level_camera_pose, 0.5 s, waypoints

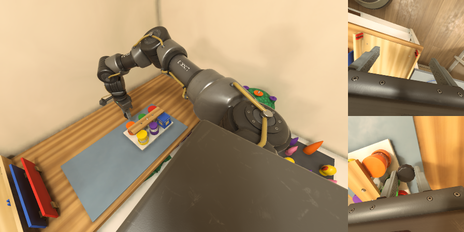R -268 554 517, 0 100 1, -70 -1 71, 36. L -508 376 -299, 0 100 0, -58 0 -81, 110. Base. Head -54 48. Camera 1456, 0 74 67, 100 0 0
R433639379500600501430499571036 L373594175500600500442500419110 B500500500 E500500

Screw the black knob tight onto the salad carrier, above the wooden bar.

R456626373500600500421500561028
